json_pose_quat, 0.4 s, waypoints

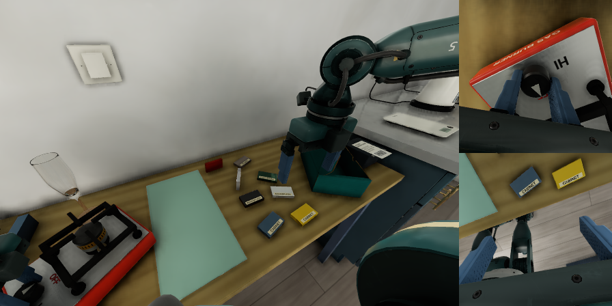R 309 -278 260, 0 0 -100, 0 -100 0, 110. L 346 319 81, 1 0 -100, 100 0 1, 35. Base. Camera 111 -30 492, 78 -27 -57, -33 -94 0
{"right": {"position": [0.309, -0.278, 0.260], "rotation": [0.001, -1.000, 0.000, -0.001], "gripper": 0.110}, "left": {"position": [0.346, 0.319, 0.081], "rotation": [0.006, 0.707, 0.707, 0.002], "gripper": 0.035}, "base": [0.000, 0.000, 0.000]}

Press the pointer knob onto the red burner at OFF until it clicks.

{"right": {"position": [0.310, -0.277, 0.260], "rotation": [0.000, -1.000, 0.000, 0.000]}, "left": {"position": [0.347, 0.320, 0.059], "rotation": [0.006, 0.707, 0.707, 0.000], "gripper": 0.000}}
